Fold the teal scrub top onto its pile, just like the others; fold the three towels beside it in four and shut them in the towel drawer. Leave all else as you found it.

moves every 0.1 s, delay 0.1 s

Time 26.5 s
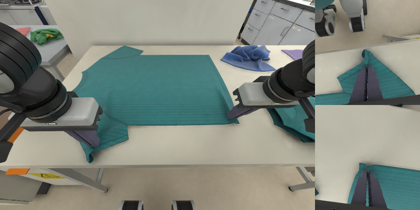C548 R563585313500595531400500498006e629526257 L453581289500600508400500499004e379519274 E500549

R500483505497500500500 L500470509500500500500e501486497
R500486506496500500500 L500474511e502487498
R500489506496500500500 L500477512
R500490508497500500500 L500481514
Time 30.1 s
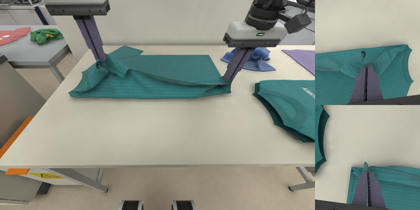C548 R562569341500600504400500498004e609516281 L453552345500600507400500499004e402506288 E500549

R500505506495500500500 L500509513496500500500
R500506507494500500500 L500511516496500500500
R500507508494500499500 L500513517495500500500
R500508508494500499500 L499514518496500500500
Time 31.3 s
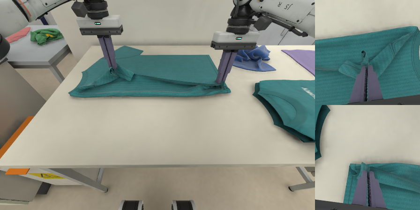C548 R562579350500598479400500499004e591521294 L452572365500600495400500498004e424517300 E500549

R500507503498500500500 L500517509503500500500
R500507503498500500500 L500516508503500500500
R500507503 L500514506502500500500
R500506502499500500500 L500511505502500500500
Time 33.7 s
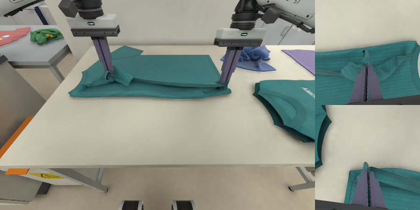C548 R562574343500597475400500499004e593520293 L453566351500600496400500498004e410514295 E500549

R500487484e510486491 L500478469497500500500
R501489484e510490490 L501479470497500500500e489483488
R500489484e510492491 L500481470497500500500e490482487
R500491483e510491490 L500484471497500500500e490486487
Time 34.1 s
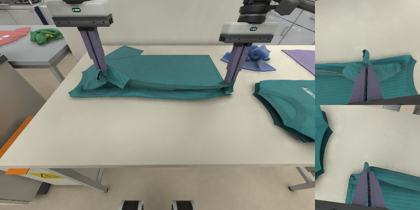C548 R562569336500597475400500499004e598514289 L453557338500600493400500498004e404508290 E500549

R500493483e510490489 L500487472497500499500e491485487
R501495483499500500500e510492490 L501489473497500499500e492487488
R501497483 L501491475497500500500
R500499483 L500494476497500500500
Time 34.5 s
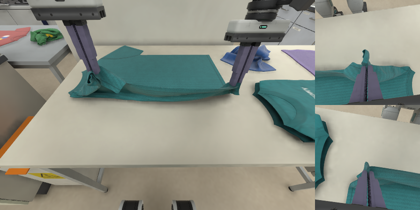C548 R562566328500597474400500499004e604510283 L453551324500599489400500498004e398501283 E500549

R500500484 L501496477497500500500
R500501483 L500498477497500500500
R500502483 L500499478497501500500
R500503482 L500501479497500500500
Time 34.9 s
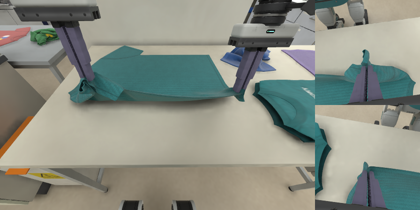C548 R562566320500597474400500499004e609511279 L453550314500599485400500499004e395501280 E500549

R500503482 L501502479496500500500
R501504482 L501502479496500500500
R501505482 L500503479497500500500e493499493
R500505482 L500504479497500500500e493499493
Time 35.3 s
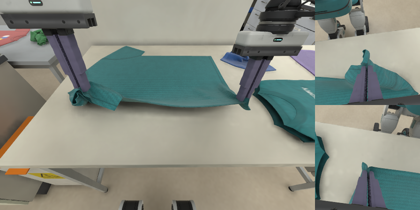C548 R563568313500597474400500499004e612512276 L453551306500598480400500498004e393502279 E500549

R500504481 L501504479496500500500e494501495
R500504481 L500504479496500500500e494502496
R500504481 L500503479496500500500e494502496
R501503481 L501502478495500499500e495502496
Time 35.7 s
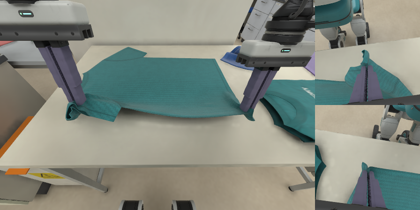C548 R563570305500597474400500499004e617513272 L453553297500597476400500498004e390502276 E500549

R501503480 L501502478495500499500
R500502480e508500489 L500501477495500500500
R500502481e507498489 L500500477496500500500
R500502481 L500500478496500500500
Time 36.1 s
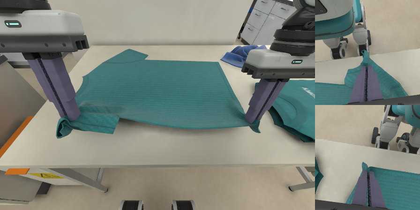C548 R563571297500597474400500499004e620514267 L453553287501595469400500498004e388502274 E500549

R500501482 L500500479495500500500
R500500483 L501500480495500500500
R501500484 L500499481496500500500
R501500486 L500499483496500500500
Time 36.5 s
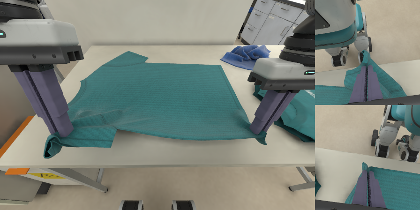C548 R563571289500597474400500499004e623514263 L454553278501593463400500498004e386503273 E500549

R500500487 L500499485496500500500e498498497
R500500489 L500499487497501500500
R500500491 L500499489498500500500
R500500494 L501500493498500500500
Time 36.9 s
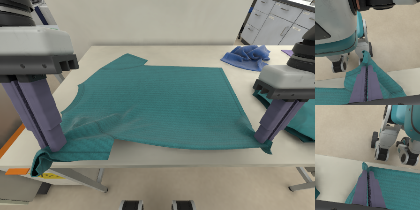C548 R563572283500597474400500499004e625516260 L454553271500591459400500499004e384503271 E500549

R500500497 L501500496
L500499498
hold
hold
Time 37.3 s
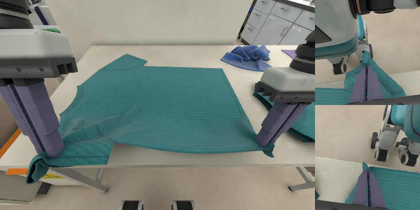C548 R563572282500597474400500499004e626516259 L454553270500591458400500499004e384503271 E500549

R500500500
hold
hold
hold
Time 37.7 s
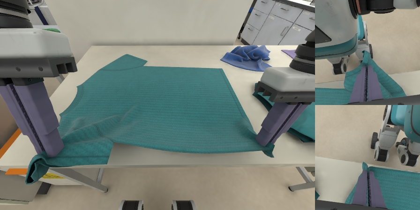C548 R563572282500597474400500499004e626516259 L454553270501591458400500499004e384503271 E500549

hold
hold
L500499499
R500500500499500500500 L500497499499500500500
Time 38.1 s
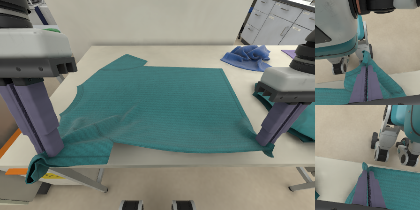C548 R563572282500597474400500499004e626516259 L454553270501591458400500499004e384503271 E500549

R500500500497500500500 L500494498
R500501500496500500500 L501492498498500500500
R500501500496500500500 L501491497497500500500
R500501500495499500500 L500490496497500500500
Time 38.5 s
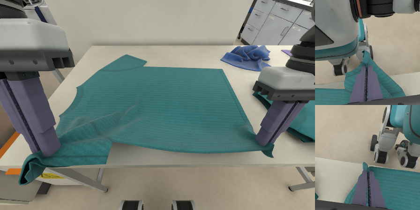C548 R563572282500595470400500499004e625516260 L454550269501590456400500498004e385503271 E500549

R500502500494500500500 L500490497497500500500
R500502499494500500500 L501491497497500500500
R500502500494500500500 L501494498497500500500
R500502500494500500500 L501496499497500500500
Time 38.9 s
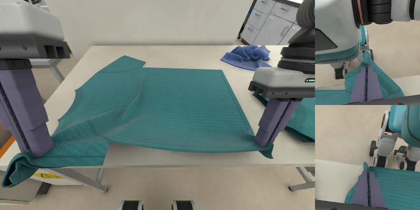C548 R563572282500592462400499498004e624516263 L454546267501588452400500499004e386502272 E500549

R500502500495500499500 L500500500496500500500
R501502500495500499500 L500503501496500500500
R500503501494500500500 L500506503497500500500e502502503
R500504501494500500500 L501508505497500500500e502502503
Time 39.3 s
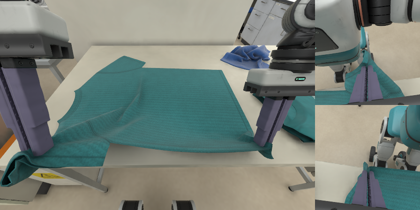C548 R563573282501589454400500499004e622517266 L454546268501585447400500498004e386503273 E500549

R500504501494500500500 L501509507496500500500
R500504501494500500500e495500507 L500510508496500500500
R500504501494500500500e494499508 L500511509496500500500
R500504502494500500500 L500511509496500500500
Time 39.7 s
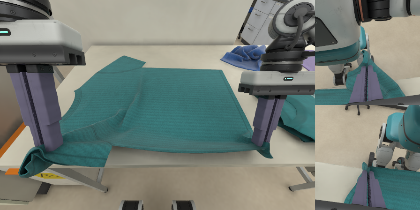C548 R563575283501584446400500499004e620518270 L455550271501582442400500498004e388504276 E500549

R500504502494500500500 L501510510496500500500
R500503502495500500500 L501509510497500500500
R500502502495500500500 L500506510497500500500
R500502502495500500500 L500504510497500500500
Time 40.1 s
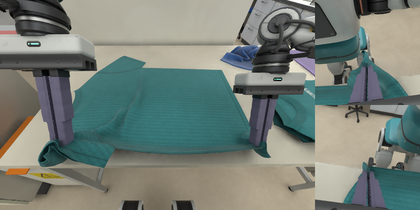C548 R563577284500579439400500499004e617519273 L455555275501578437400500498004e389508279 E500549

R500501504496499500500 L500502512498500500500
R500500505497500500500 L500501513498500500500
R500499505497500500500 L500500514497500500500
R500499506496500500500e492496507 L501500515
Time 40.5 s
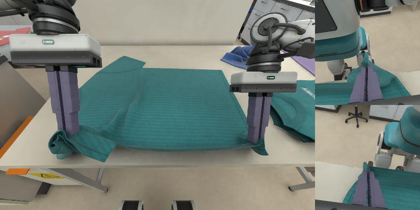C548 R563577286500575434400500499004e615520276 L455555280501575434400500498004e392510282 E500549

R500500508496500500500e490493508 L500500517498500500500
R500499509497500500500e490494508 L500500517498500500500e511499508
R500499508497500500500 L500500517498501500500e512495506
R500499508 L501500516498500500500e513489504
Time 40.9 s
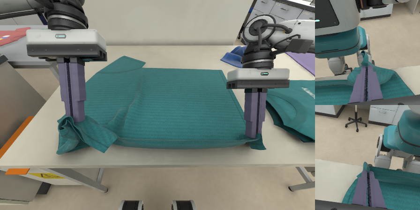C548 R563576289500571430400499499004e612518279 L455555288501573431400500498004e396511286 E500549

R500500507498500499500 L500500514e513486502
R500500506498500499500 L500500512499500500500e512487501
R500500504 L500500509e510491501
R500499503 L500500506e507494501
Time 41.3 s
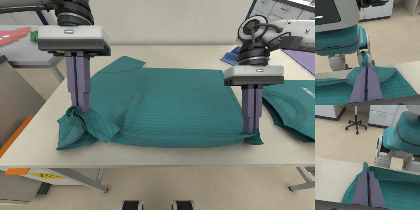C548 R563576292501569427400500499004e608518282 L455555294501571429400500498004e403505287 E500549

Le503496500
R500500500499499500500
R500500500
R500500500
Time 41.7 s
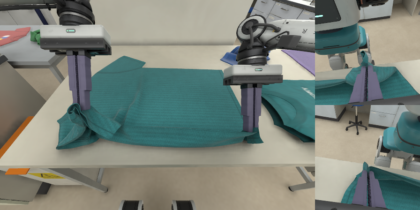C548 R563576292502568427400500498004e608518283 L455555295501571430400500498004e403504287 E500549

hold
hold
hold
hold
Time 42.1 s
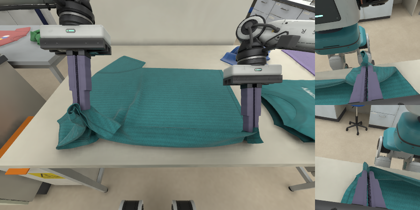C548 R563576292502568427400500498004e608518283 L455555295501571430400500498004e403504287 E500549

R500500501 L500500502
R500500502 L500501504
R500500503 L500502508e507497502
R500501504e498497501 L500503511501500500500e510494502
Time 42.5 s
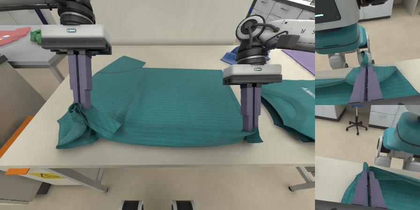C548 R563576293502568427400500498004e607518283 L455556296501571430400500498004e404504288 E500549

R500501505e496495502 L500504514e511495503
R500500506e495496502 L500505517502501500500e513496504
R500500508e495497503 L500507520502501500500e515497505
R501501508e495497503 L500508521503500500500e516498506
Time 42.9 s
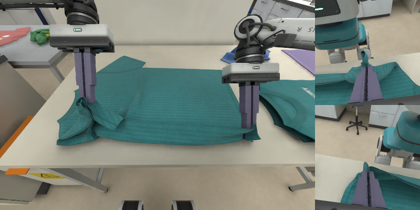C548 R563576295501568427400500498004e606517284 L455557303501572431400500499004e409502289 E500549

R500502508e494497504 L499509522503500500500e516499506
R499502508e494498504 L499510523503500500500e517501506
R500503508e494498504 L500511523504500500500e517504508
R500503508e494499504 L500512523504500500500e516507508
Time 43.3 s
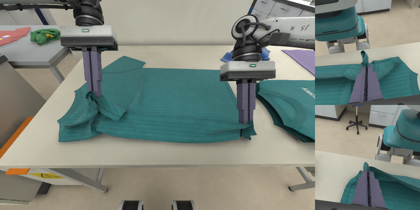C548 R563577299501568427400500498004e603516286 L455562313501575434400500499004e416502292 E500549

R500503508e494499504 L499513523504500501500e514509508
R500503508e494499504 L499514522504500501500e512511507
R500504507e495500504 L500515520505500500500e511510507
R500504506e495501503 L500515519505500500500
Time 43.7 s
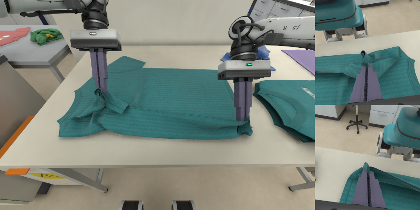C548 R563578302501568427400500498004e600516288 L455567322501578438400500498004e423506296 E500549

R500504506e496503503 L500515518505500500500
R500504506e496502503 L500516518505500500500
R500504505e497501502 L500515516505500500500e503514506
R501505504e497502502 L499514514504500500500
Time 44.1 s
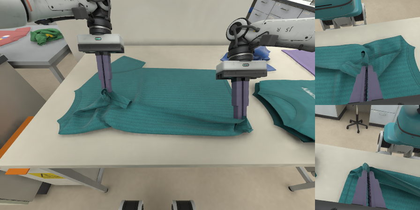C548 R563580305501568427400500498004e598517290 L455574330501583444400500498004e427511298 E500549

R500504504e498503501 L499512512504500500500
R500503503e498503502 L500511511504500500500
R500503502e498501501 L500510509503500500500
R500503502 L500508507502500500500
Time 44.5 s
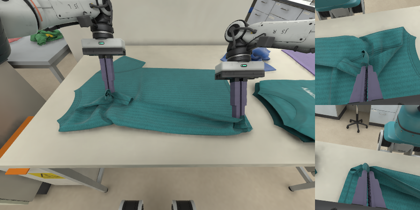C548 R563582306501568427400500498004e596518291 L454579335501586448400500498004e428515300 E500549

L500505505502500500500
R500501501 L500503503
hold
hold
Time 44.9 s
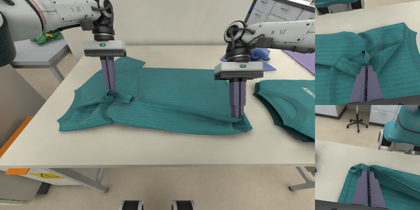C548 R563582307502568427400500498004e596518291 L454581337501587450400500498004e429516300 E500549

L500500500
hold
hold
R500500500500501500540 L500500500500500500540
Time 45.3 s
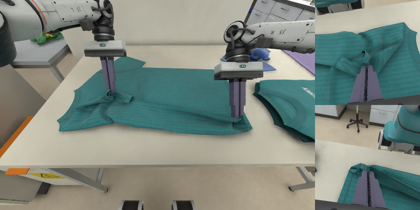C548 R563582307502568427400500498004e596518291 L454581337501587450400500498004e429516300 E500549

R500500500500501500540 L500500500500500500540
R501500500500500500540 L500500500500500500540
R500500500500499500540 L500500500500500500540
R500500500500500500522 L500500500500500500535
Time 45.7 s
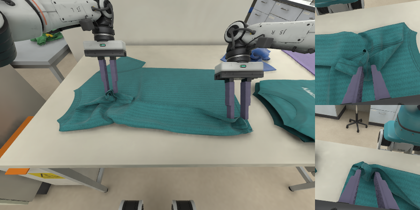C548 R563582307501568427400500499043e596518291 L454581337501587450400500498031e429516300 E500549

hold
hold
hold
hold
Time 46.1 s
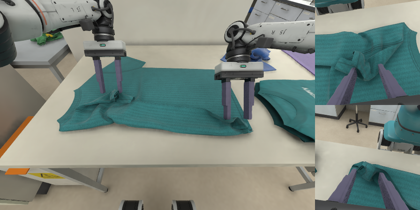C548 R563582307501568427400500499056e596518291 L454581337501587450400500498055e429517300 E500549

hold
hold
hold
hold
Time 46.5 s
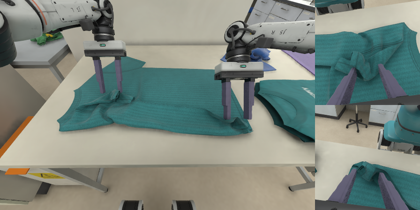C548 R563582307501568427400500499056e596518291 L454581337501587450400500498055e429516300 E500549

hold
hold
R500498502501500500500 L500498502501500500500
R500495504503500501500 L500495503502500500500
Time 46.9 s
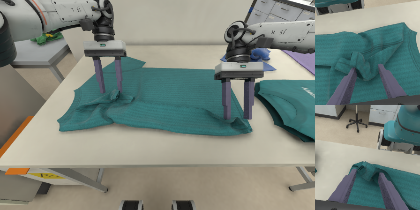C548 R563582307501568427400500499056e596518291 L454581337501587450400500498055e429516300 E500549

R501491507505500501500 L500490505503500500500
R501489510506500500500 L499487507504500500500
R501487511507500500500 L499485508505500500500
R501486510509500500500 L498484508506500501500
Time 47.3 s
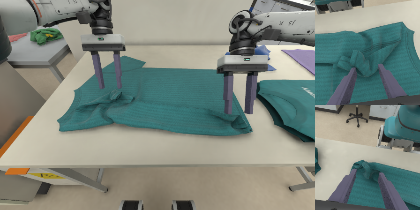C548 R563578311501574433400500499056e596516290 L454577340501589455400501498055e429514300 E500549

R501486507509500500500 L498484506506500501500
R501486505509500500500 L499485503506500500500
R501486503510500500500 L497485500506500500500
R502486501512500500500e513483484 L493485496507500500500
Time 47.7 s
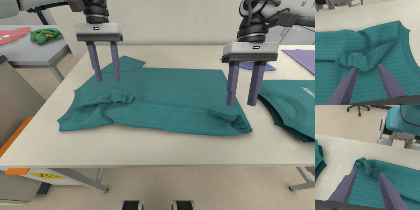C548 R564572313500582443400500499056e599510286 L454570342501593463400500498055e427508297 E500549

R502486500513500500500e515483480 L490486492508500500500
R501486500514500500500 L488486489509500500500
R502487500514500501500 L487486488509500500500
R502487500513500501500 L487487489508500500500e475482478
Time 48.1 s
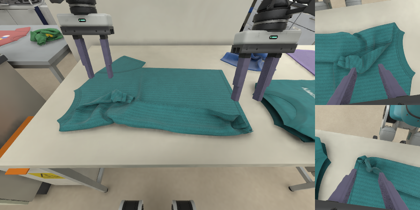C548 R565566314501592462400500499056e606504278 L449564338500597475400500498055e415499290 E500549

R501491500510500500500 L490491491505500500500e483487483
R500494500506500500500 L494495493503500500500
R501497501503500500500 L497498497
hold
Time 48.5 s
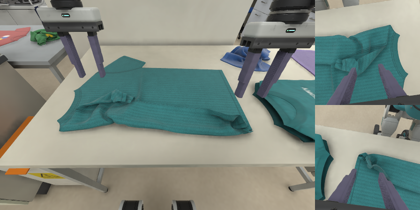C548 R565562314500597474400500499056e611502272 L445560335500599483400500498055e406493282 E500549

R500500500
hold
R500500500500500500484 L500500500500500500490
R500500500500502499500
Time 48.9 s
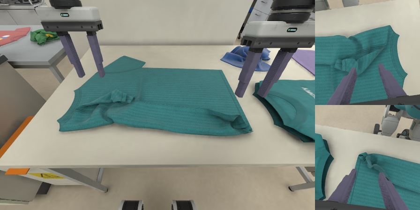C548 R565562314500597475400500499056e611502271 L445560335500598483400500498055e406493282 E500549

R500500500500505499500 L500500500500498500500
R500500500501508498500 L501501499501496500500
R500500500501510497500 L502502499501495500500
R500500499502512497500 L503502499501494501500
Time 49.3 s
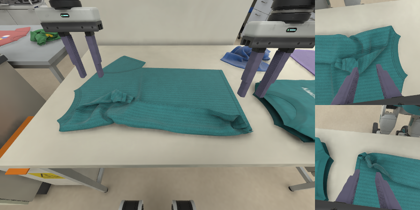C548 R565562314501597476401503510040e611501271 L446561334501599484400500494045e405493282 E500549

R500501500502513497500 L503502499502492501500e496501499
R500501500502513498500 L504502499502491501500
R500500499502513498500e501495494 L504503499502490500500e495503499
R501501498502513498500 L505503498502489501500
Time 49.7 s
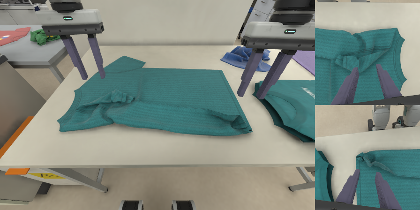C548 R565563313500598479405506529040e612500269 L447562334502599486402499480045e404493281 E500549

R500501497502514497500 L505503498502488501500
R501502496502515497500 L505503498503487501500
R501503496503516498500 L505504498503486501500
R501503495503516498500 L505504498502486501500
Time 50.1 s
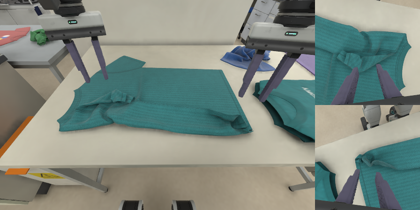C548 R566563312499598482412508547040e613499266 L449563333502599490407498464045e403492280 E500549

R501503494502516497500 L505504498502486501500e496503500
R501504494502517497500 L506504498503486501500e495503500
R501504494503517498500 L506504498503486501500e498498498
R501504494503517498500 L506504498503487501500e501495497
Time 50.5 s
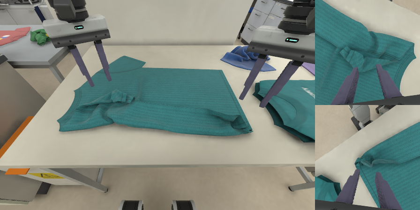C548 R566565309499599487430509571040e617499262 L452565332502600495418499442045e402492279 E500549

R501504494502517498500 L505504498502487501500
R501504495502517498500 L505504498502488501500
R501503496502516498500e505505496 L505503499502489501500
R501503496501515498500e505506498 L505504499502489501500e500500500
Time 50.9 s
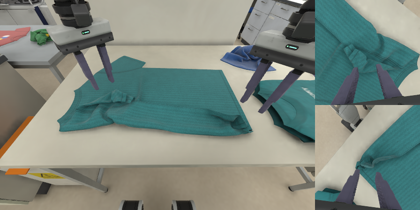C548 R567567307499600491451508587040e619500259 L454567331501600499430499428045e403490278 E500549

R500503496501515498500 L504504499502489501500e497505502
R500503497501515498500 L503504499501490500500
R501502497501515499500 L504504498501490500500
R501502498502515499500 L504504499502490500500
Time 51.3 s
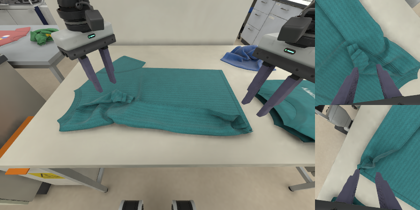C548 R567568306500600492469508595040e620501258 L456568331500600501441500419045e402492279 E500549

R500502498502516499500e505507498 L504503499503489500500
R500502498501518499500 L504503499502488499500
R501503498501518499500 L505504499502488499500
R500502498502518499500 L505505498502488499500
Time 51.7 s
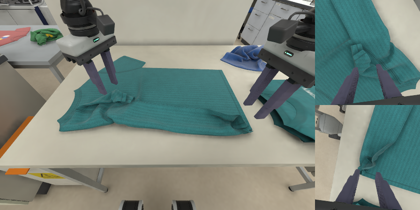C548 R567569305500600494495506600040e621502257 L458570330500600504456504410045e403490278 E500549

R500502498501519500500 L504504498503488499500
R500502498501519500500 L504504499503488499500e497503501
R500502498501519499500e504506499 L504504500502488499500e497504502
R500502498501518499500 L503504499502489499500
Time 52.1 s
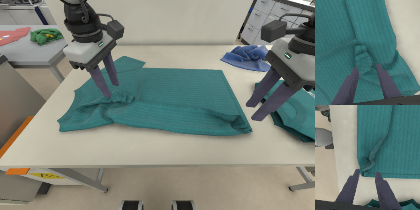C548 R567570304500600497527503596040e623504255 L460572330500600508476508403045e403490278 E500549

R501503499501517500500 L504504499502490499500
R501502499502517500500 L504504499502490499500
R500502499501516499500 L503504499502490499500
R500502499501514499500 L503504499502492499500
